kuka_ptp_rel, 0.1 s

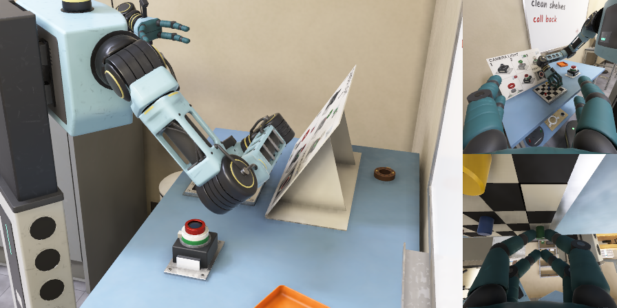R joints 22 40 -41 101 -87 96 -1, 306 -107 844, -54 53 -65, -72 -69 3, 10, tips 19 -12 131, 19 14 132, -19 8 131, -19 -5 131. L joints 0 42 22 105 129 -95 19, 394 262 1094, 8 -99 -11, -99 -6 -11, 112, tips 19 66 131, 19 -66 131, -19 -66 131, -19 66 131. Torso joints 711. Base. Camera -381 -1243 1568, 50 75 -44, 84 -55 1

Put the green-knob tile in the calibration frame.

R: PTP_REL {A1 0.20, A2 0.55, A3 0.51, A4 1.10, A5 0.74, A6 0.46, A7 0.89}
R: GRIP(23.7)
R: SET_thumb({thumb_x 0.3, thumb_y -8.0, thumb_z 0.1})
R: SET_index({index_x 0.0, index_y 7.1, index_z -0.6})
R: SET_middle({middle_x 0.0, middle_y 9.5, middle_z 0.4})
R: SET_ring({ring_x 0.0, ring_y -11.6, ring_z 0.3})
